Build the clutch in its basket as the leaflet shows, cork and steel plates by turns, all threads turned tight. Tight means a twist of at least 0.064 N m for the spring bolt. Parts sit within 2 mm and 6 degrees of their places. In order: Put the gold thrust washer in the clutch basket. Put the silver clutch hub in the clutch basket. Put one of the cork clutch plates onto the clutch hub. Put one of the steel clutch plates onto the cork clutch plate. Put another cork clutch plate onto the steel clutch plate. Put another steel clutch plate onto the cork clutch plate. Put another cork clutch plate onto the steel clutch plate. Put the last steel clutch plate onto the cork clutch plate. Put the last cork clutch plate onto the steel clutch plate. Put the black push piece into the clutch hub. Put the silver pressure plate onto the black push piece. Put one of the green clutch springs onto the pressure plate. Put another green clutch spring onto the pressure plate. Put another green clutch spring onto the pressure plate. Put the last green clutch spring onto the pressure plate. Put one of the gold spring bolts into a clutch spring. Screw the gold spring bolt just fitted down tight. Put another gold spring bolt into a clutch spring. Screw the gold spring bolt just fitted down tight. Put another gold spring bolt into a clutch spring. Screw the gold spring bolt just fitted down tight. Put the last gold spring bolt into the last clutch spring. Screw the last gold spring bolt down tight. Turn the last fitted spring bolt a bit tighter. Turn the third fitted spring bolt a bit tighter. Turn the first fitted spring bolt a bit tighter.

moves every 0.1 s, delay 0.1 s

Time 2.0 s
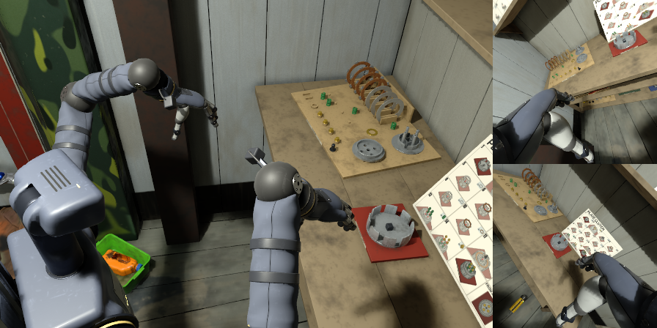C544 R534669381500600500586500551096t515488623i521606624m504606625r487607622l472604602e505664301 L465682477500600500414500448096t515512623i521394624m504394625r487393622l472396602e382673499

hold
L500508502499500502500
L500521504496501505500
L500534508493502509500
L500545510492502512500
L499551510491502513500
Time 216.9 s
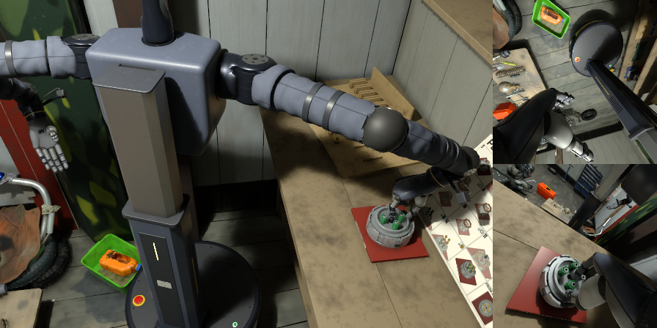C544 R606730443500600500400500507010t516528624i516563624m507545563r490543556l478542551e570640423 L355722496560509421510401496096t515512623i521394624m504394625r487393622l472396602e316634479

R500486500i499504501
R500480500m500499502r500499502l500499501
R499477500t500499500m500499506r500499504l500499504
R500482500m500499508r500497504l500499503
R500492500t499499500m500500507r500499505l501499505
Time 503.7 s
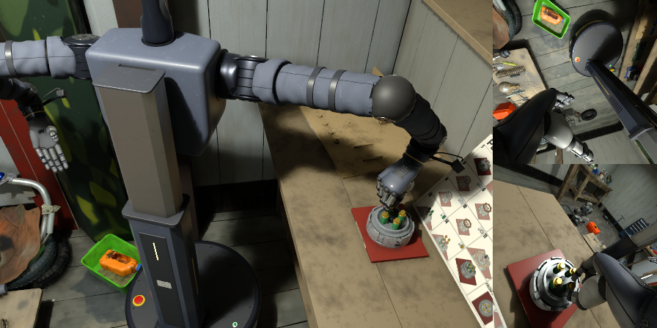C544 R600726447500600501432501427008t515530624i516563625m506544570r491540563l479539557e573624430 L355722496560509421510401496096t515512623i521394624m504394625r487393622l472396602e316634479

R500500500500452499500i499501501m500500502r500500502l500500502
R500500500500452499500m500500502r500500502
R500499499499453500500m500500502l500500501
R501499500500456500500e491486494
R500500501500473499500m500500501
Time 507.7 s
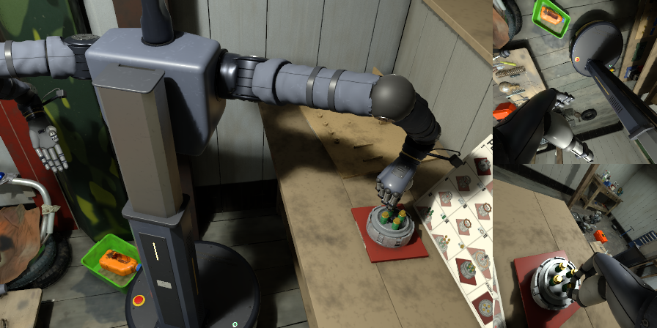C544 R600726447500600501430500429003t514533625i516557626m507544566r490542558l478541553e573625430 L355722496560509421510401496096t515512623i521394624m504394625r487393622l472396602e316634479

Rt501495499i499507499m500500502r500500502l501500501
Rt500496500i499507499m500499505
Rt500499500m500499505r500497504l501498503
Rt500501500i500501500m500500505r500498504l501498504
Rm500500502r500500503
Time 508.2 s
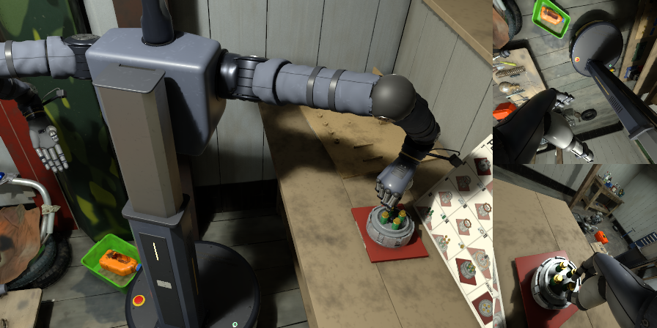C544 R600726447500600501431501428010t515529625i515564625m507543572r490540562l479539557e573625430 L355722496560509421510401496096t515512623i521394624m504394625r487393622l472396602e316634479

R500500500500499500500m499500502r500501503
R500500500500489500500i499501501r500500502l500500502
R500500500500472500500
R500500499500461499500m500500501r500499501
R500499499500457499500e494490496
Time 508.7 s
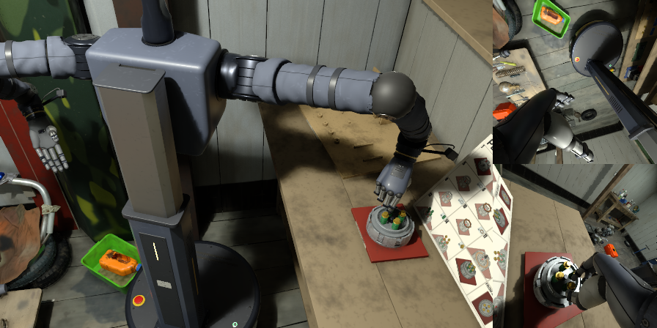C544 R600727447500600501462501408010t515529624i515565626m506543574r490540565l479539560e572622430 L355722496560509421510401496096t515512623i521394624m504394625r487393622l472396602e316634479

R500499500500457500500
R500500500500458500500i500499500
R500500500500468499500
R500500500500485499500e496496496
R500500500
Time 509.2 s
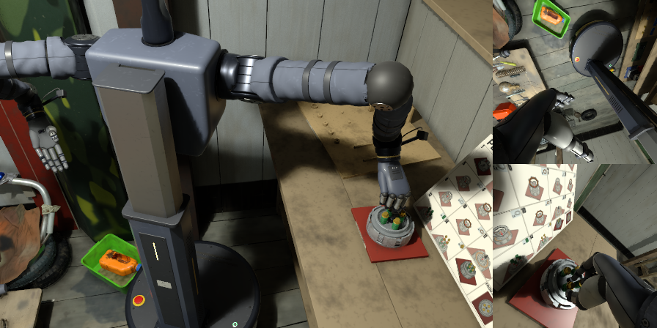C544 R600726447500600501524501403009t515529624i515564626m506543574r490540566l479539560e569617428 L355722496560509421510401497096t515512623i521394624m504394625r487393622l472396602e316634479

hold
hold
R500500500500507500500t500505500i501493500
R500500500500515500500
R500500500500525500500t500505500i501492499
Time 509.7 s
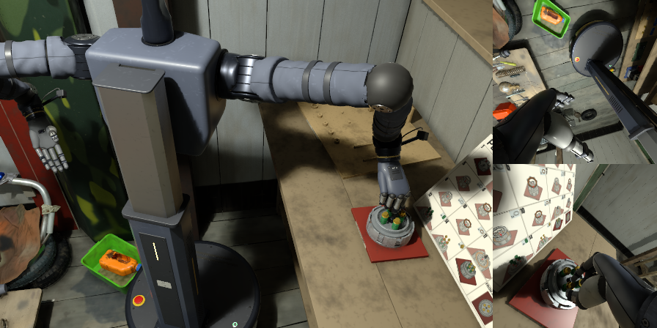C544 R600726447500600501517501401005t515532624i516561626m506543574r490540566l479539560e569617428 L355722496560509421510401496096t515512623i521394624m504394625r487393622l472396602e316634479

R500500500500532501500t500501500i500496499
R500501500500535501500t501508498i501491497m500500499r500500499l500500499e506513503
R500501500500535500500t502508497i501492497m500500498r500501498l500500498
R500500500500535500500t502509497i501491497m500500497
R500500500500533500500t503510498r500500498l501501498
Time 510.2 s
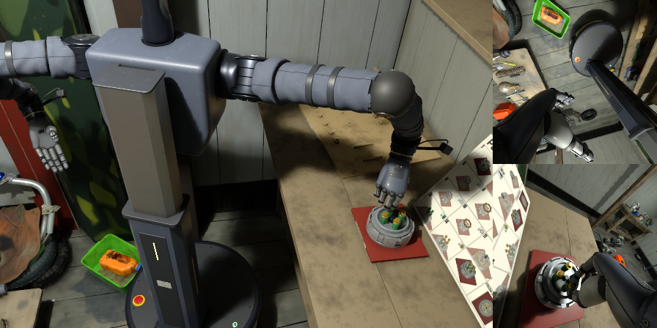C544 R600726447500600500450501414002t513533624i516556625m506543572r490541564l478539558e572623430 L355722496560509421510401496096t515512623i521394624m504394625r487393622l472396602e316634479

R501500501500520500500t504511497i501491497m500500498
R501500501500507500500t505512497i502490497m500500498r500500498l500501498
R500500500500502500500t506513496i502488496m500500498
R499501500500502500500t504513496i502487496m500500498r499501498l500500498
R500501501501507500500t502514495i502486495m500500497r499501498l500500498e499504497
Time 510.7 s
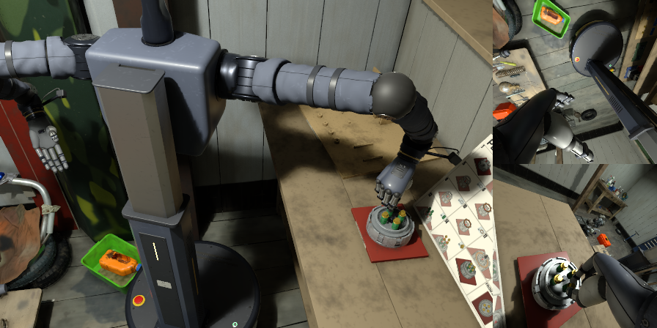C544 R600726447501600500433500425001t516534624i516556626m506544569r490541561l478540556e573624430 L355722496560509421510401496096t515512623i521394624m504394625r487393622l472396602e316634479

R500500501501512500500t501515495i502486495m500500497r500500497l500501498
R500500500500515500500t502516495i503484494m500500497r500501497l500501498
R500501501500516500500t502517494i503483493m500500497l500501498
R500501501500517500500t503513496i502487495r500501498
R500500501500516500500t504516495i502485494m500501498r500501498l500500498
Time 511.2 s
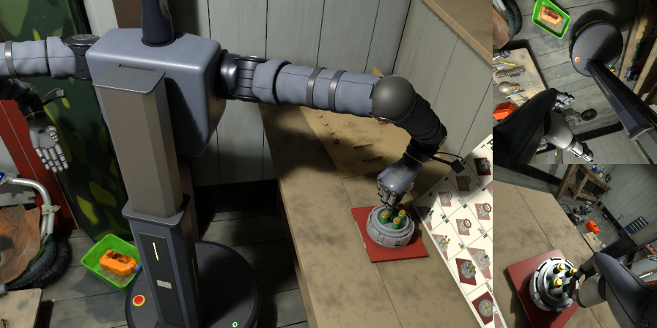C544 R600726447501600500415501447000t514535624i517555626m506544565r490542558l478542552e573626430 L355722496560509421510401496096t515512623i521394624m504394625r487393622l472396602e316634479

R500500501500509500500t505519493i503482492
Rt506522492i503480491m500501499
Rt506522491i501479490
Rt504522491i501478489
R499500502501500500500t503517494i503483493
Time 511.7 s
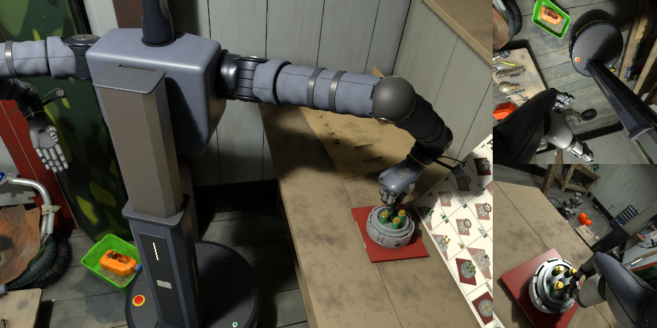C544 R600726447501600500411500454000t514536624i517554625m506545563r490543556l478541551e573626430 L355722496560509421510401496096t515512623i521394624m504394625r487393622l472396602e316634479

Rt501506498i501494498
R500500501500499500500t499499500i499501500
R500500501500498500500t499498500i498503500
R499500502501498500500t500497500i499504500
Rt500496500i499505500
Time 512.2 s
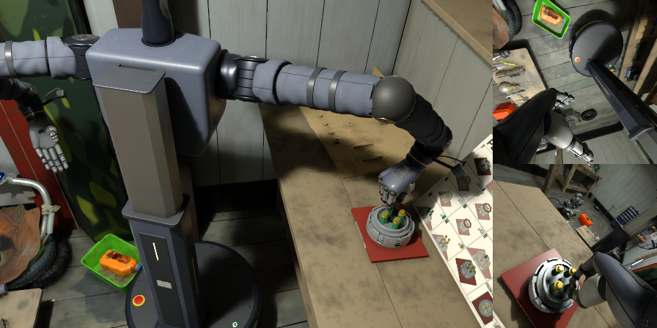C544 R600726447501600500412501453001t514534624i518555625m506545563r490543556l478541551e573626430 L355722496560509421510401496096t515512623i521394624m504394625r487393622l472396602e316634479

Rt500495500i498509500m500499505r500499502l501499504
Rt501498500i498508500m500500505r500498506l500499503
Ri498505500m500500505r500499504l501498506
Ri499501500l500500503
R500500499i499499500m500500502r500500502l500500503
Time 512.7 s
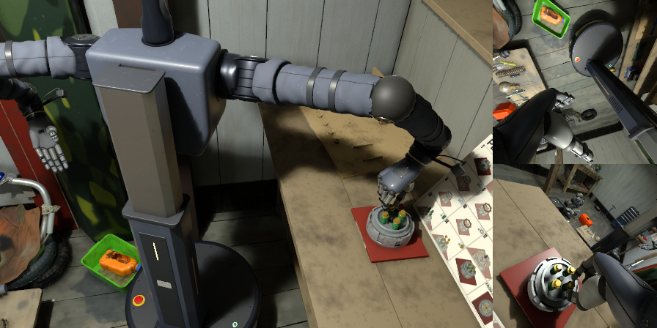C544 R600726448501600501412501452010t514530624i515565625m506545569r490541561l478539556e573626430 L355722496560509421510401496096t515512623i521394624m504394625r487393622l472396602e316634479

R500500499m500500502l500500502
R500500499m500500502r500500502
Ri500499500m500500502r500500502l501500501
Rm500500502r500500502l501500501
Rm500500502r500500502
hold
R500500500500499500500m500500501r500499501
Rm500499501r500499501
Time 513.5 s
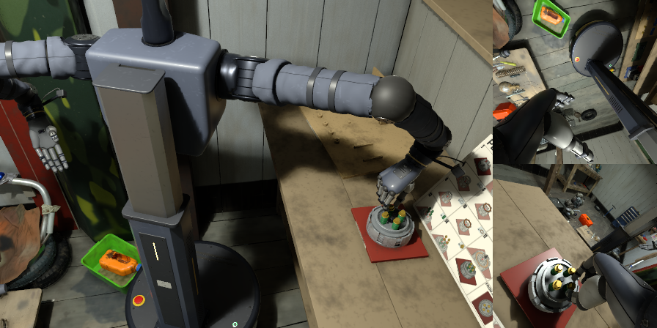C544 R600726447501600501412501452009t515530624i515564625m507544573r490541565l479539559e573626430 L355722496560509421510401496096t515512623i521394624m504394625r487393622l472396602e316634479

R500500501500489500500
R500500500500472500500e500499500
R500500500500461500500
R500500500499458500500
R500500499499458500500
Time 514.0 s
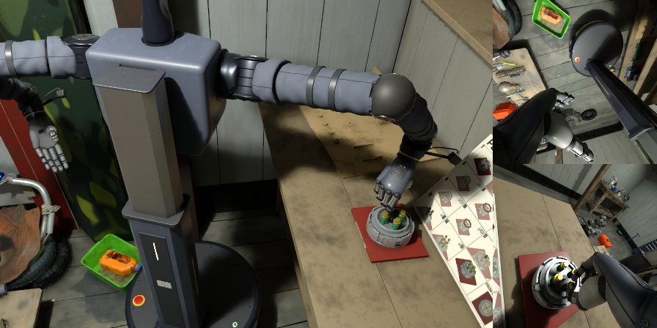C544 R600726447500600500449500414008t515530624i515563625m507543574r490540566l479539559e572623430 L355722496560509421510401496096t515512623i521394624m504394625r487393622l472396602e316634479

R500500500500458500500e494490495
R500499500500468500500
R500500500500486499500
R500500500500497499500
hold
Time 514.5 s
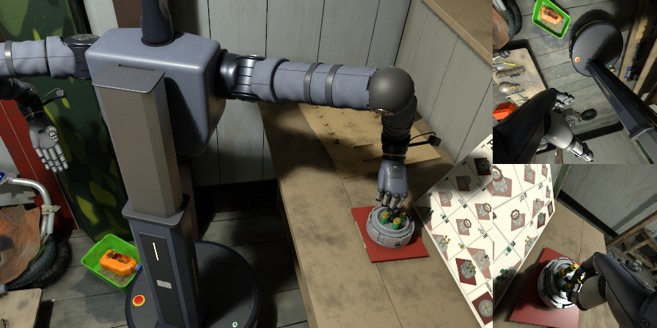C544 R600726447500600501493501400008t515530624i515564625m507543574r490540566l479539559e571620429 L355722496560509421510401496096t515512623i521394624m504394625r487393622l472396602e316634479

hold
hold
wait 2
R500500501
hold
hold
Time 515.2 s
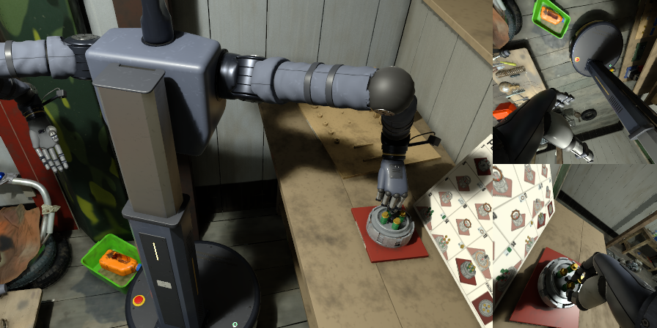C544 R600726447500600500492500400008t515530624i515564625m507543574r490540566l479539559e571620429 L355722496560509421510401496096t515512623i521394624m504394625r487393622l472396602e316634479

hold
R500500500500497500500t500503500i500496500
R499500500500495500500
Rt500503500i500495500
R500500500500501500500t500503500i500495500
Rt500498500
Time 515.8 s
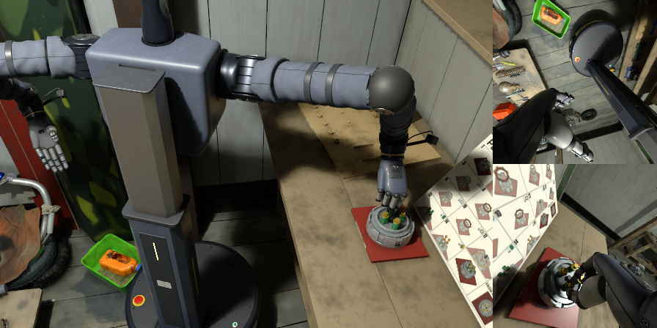C544 R600726447500600500496500400004t515532624i516560626m507543574r490540566l479539559e570620429 L355722496560509421510401496096t515512623i521394624m504394625r487393622l472396602e316634479

R501500500500502500500t501505499i501495498
R501500500500503500500t501507498i501494497m500500498r500500498l500500499
Rt501509498i501494498l500500498
R500500500500502500500i501494498m500500497r500500497
R500500500500503500500t501509498i501492498l500500498
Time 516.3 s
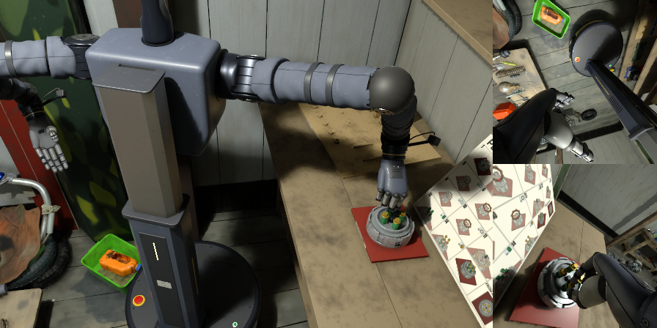C544 R600726447500600500492500400001t515534624i516557625m507543572r490540564l479539558e571620429 L355722496560509421510401496096t515512623i521394624m504394625r487393622l472396602e316634479

R500500500500508500500t501510497i501491497m500500498r500501498
R500500500500512500500t502511497i502490497m500500498r500501498l500501498
R500501500500514500500t502512496i502489496m500500498
R500500500500515500500t503513496i502488496m500500498r500501498
R500500500500515500500t503514495i502487495
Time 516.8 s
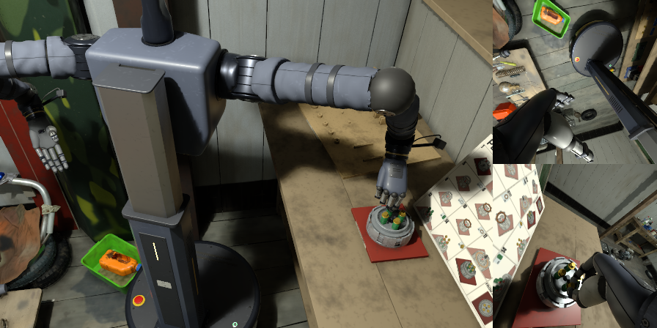C544 R600726447500600500473500404001t514534624i516556625m507544569r490541561l478540555e572621430 L355722496560509421510401496096t515512623i521394624m504394625r487393622l472396602e316634479

R500501500501515500500t504516495i502486495m500500498l501500499e501506499
R500500500501514500500
R500500500500513500500t506518494i502485494r500500499l500500499
R500501501500509501500t507519493i503484493l500500499
Rt508521493i503483493m500501499r499500499
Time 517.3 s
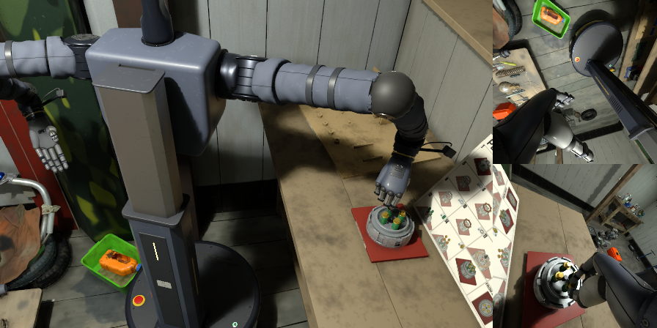C544 R600726447500600500449500414000t511535624i516555625m507544567r490542560l479540554e572624430 L355722496560509421510401496096t515512623i521394624m504394625r487393622l472396602e316634479

Rt509522492i503483492r499501499
Rt508522491i502481491m500501498r500501499l500501499
Rt508523491i502480491r500501498
R501501500500503499500t508524490i500479490
R500501500500507500500t509525489m500500499l500500499
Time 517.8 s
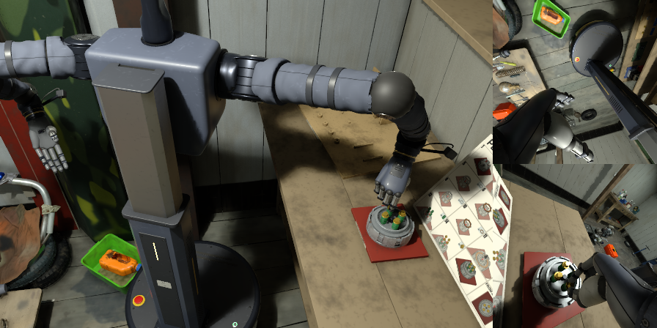C544 R600726447500600500447500415000t512535624i517555625m507545565r490543558l478541553e573624430 L355722496560509421510401496096t515512623i521394624m504394625r487393622l472396602e316634479

R500501501501509500500t510527488r500500499
R500501501501509500500t511528487i504478489m500500499l500500499
R500501501500506500500
hold
hold
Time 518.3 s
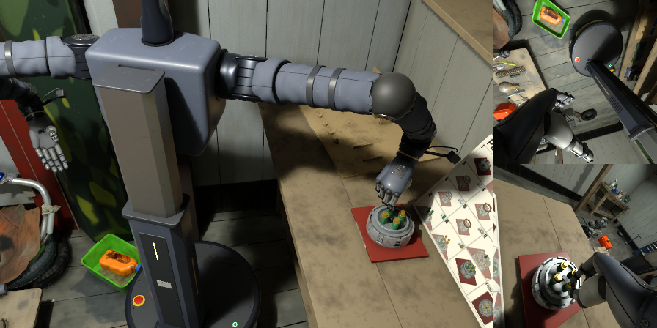C544 R600726447500600500436500423000t512535623i517555625m507545564r490543557l478541552e573624430 L355722496560509421510401496096t515512623i521394624m504394625r487393622l472396602e316634479

R500501500501504500500
R500501500501507500500t513527488m500500499r500501499
R500501501500509500500
R500501501500509500500
hold
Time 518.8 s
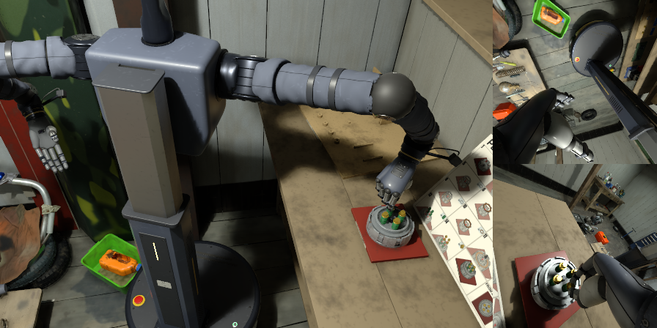C544 R600726447500600500428500430000t512535624i517555625m507545563r490543556l478541551e573625430 L355722496560509421510401496096t515512623i521394624m504394625r487393622l472396602e316634479

R500501500500502500500
hold
Rt514528488
R500501500501501500500
R500501500501506500500e499503497
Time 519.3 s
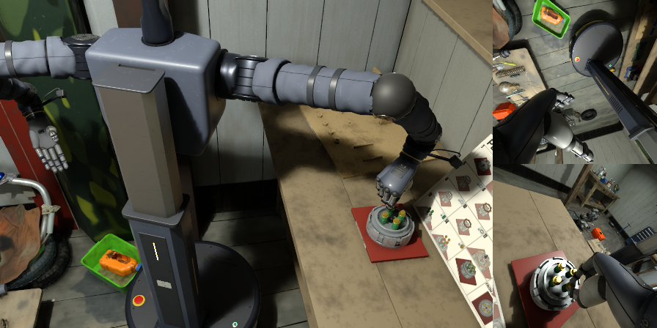C544 R600726447500600500426500432000t512535624i517555625m507545563r490543556l478541551e573625430 L355722496560509421510401496096t515512623i521394624m504394625r487393622l472396602e316634479

R500501500500511500500
R500501501500513500500t515529487i503479490
R500501501500513500500
R500501501501509500500
Rt518529486
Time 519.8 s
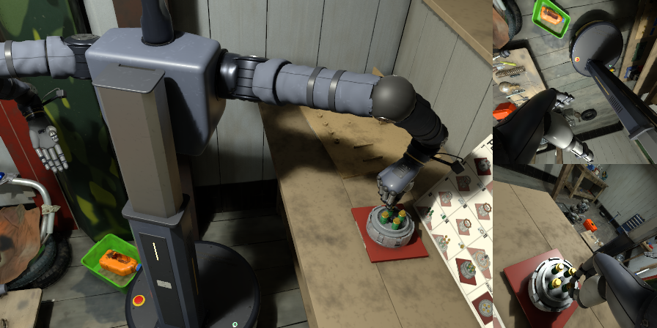C544 R600726447500600500415500447000t511535624i518555624m507545563r490543556l478541551e573626430 L355722496560509421510401496096t515512623i521394624m504394625r487393622l472396602e316634479

hold
hold
R500501501500499500500t510515495i501489496
Rt499500500i500499500
R500501501500499500500t500498500i500501500
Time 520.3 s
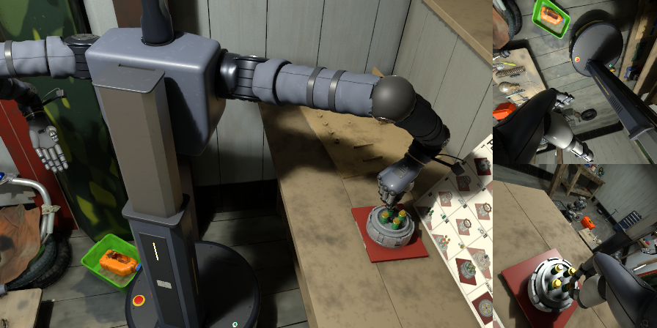C544 R600726447500600500415500448000t510535624i518555625m507545563r490543556l478541551e573626430 L355722496560509421510401496096t515512623i521394624m504394625r487393622l472396602e316634479

Rt501497500i500503500
R500500501501499500500t502497500i500504500
Rt501497500i499504500
R500500500
hold
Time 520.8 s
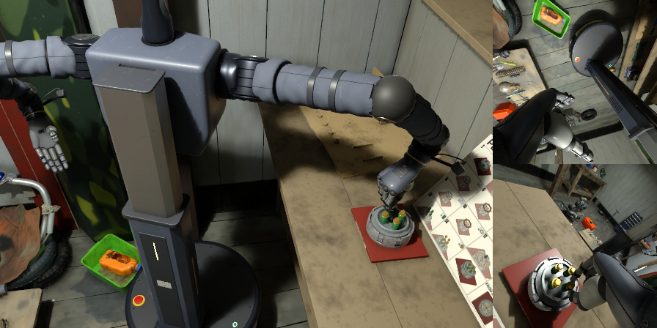C544 R600726448500600501415500447007t510530624i517560625m507545563r490543556l478541551e573626430 L355722496560509421510401496096t515512623i521394624m504394625r487393622l472396602e316634479

R500499499t502498500i499502500m500499505r500498503l500500501
R500491499t503499501i499503501m500499506r500499503l501498505
R501484499499498499500t504499501m499499508r500498506l500499504
R502486498499495500500i499502500r500499504
R503492497500493500500m500500505l500500502
R504497498500491500500m500500502r500500502e498501497
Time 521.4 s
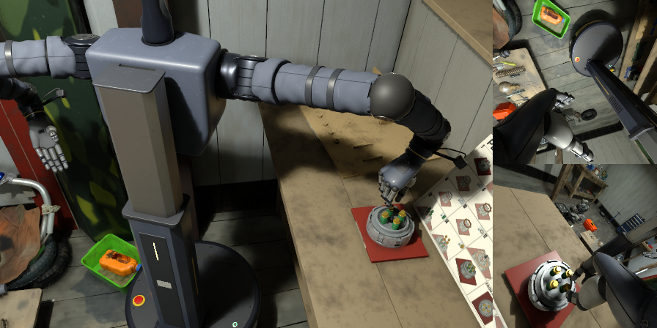C544 R600721447500600500417500444010t514528624i516564626m506543571r490541562l478540556e571623428 L355722496560509421510401496096t515512623i521394624m504394625r487393622l472396602e316634479

R504500497500491500500m500500502r500500502l501500502
R504500497500491500500r500500502
R503500497500491500500r500500502l500500502
R503500497500491500500
R504500497500491500500r500499501l500499501
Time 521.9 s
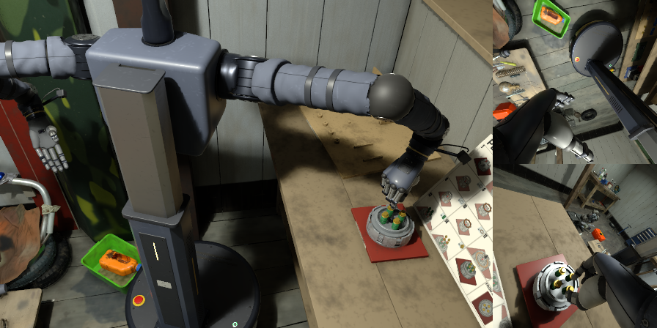C544 R602721445500600501429501429011t515528625i515565625m506543574r490541565l478540559e571623428 L355722496560509421510401496096t515512623i521394624m504394625r487393622l472396602e316634479

R504500497500491500500
R504500497500491500500r500500501
R504500497500492500500l501500500
R504500497500492500500
R503500497500491500500
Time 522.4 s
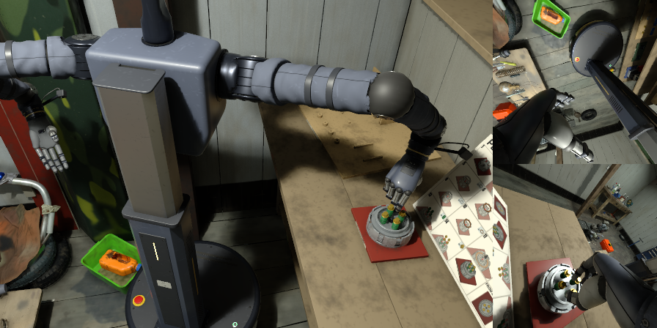C544 R604721444500600501441500419011t515528625i515565625m506543574r490540566l478539559e571622428 L355722496560509421510401496096t515512623i521394624m504394625r487393622l472396602e316634479

R503501497500491499500
R504505497500492499500
R503508497500493500500
R502512499
R500513500
